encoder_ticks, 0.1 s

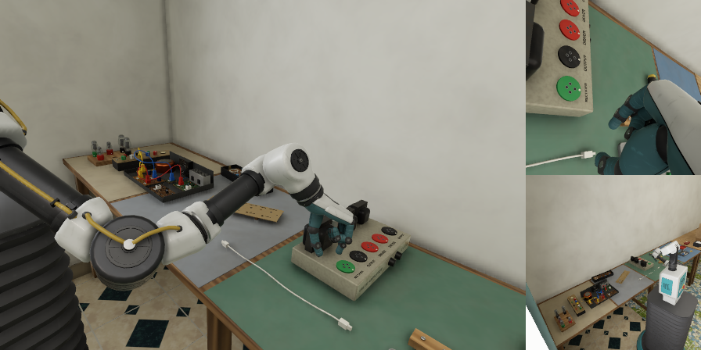R joints 24 51 84 20 -81 30, 471 -634 154, -12 -15 -98, 75 -66 1, 18, tips 15 24 124, 15 70 125, 7 43 74, -10 40 66, -21 39 60. Torso joints 322. Base. Camera -63 -807 522, 78 52 -35, 57 -82 5
2325,2633,2999,2279,1127,2393,18,15,24,124,15,70,125,7,43,74,-10,40,66,-21,39,60,322,0,0,2048

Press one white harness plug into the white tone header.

2261,2672,2984,2320,1231,2255,17,15,23,124,15,69,125,7,43,74,-10,40,66,-21,39,59,322,0,0,2048
